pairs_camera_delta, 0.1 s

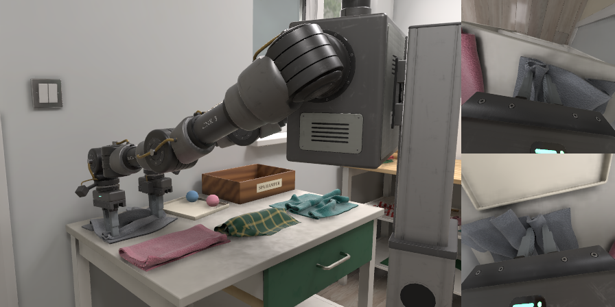R -244 198 1276, 3 99 13, 82 5 -56, 17. L -340 224 1111, 9 99 6, -68 1 73, 22. Base. Camera 410, 0 -99 -15

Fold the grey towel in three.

R: position x=-1 y=+3 z=+1 rotation rx=+0.1 ry=+0.0 rz=+0.2 grip=-2 | L: position x=+0 y=+2 z=+1 rotation rx=+0.2 ry=+0.0 rz=-0.1 grip=-1 | base forward=+0 left=+0 turn_left=+0.0
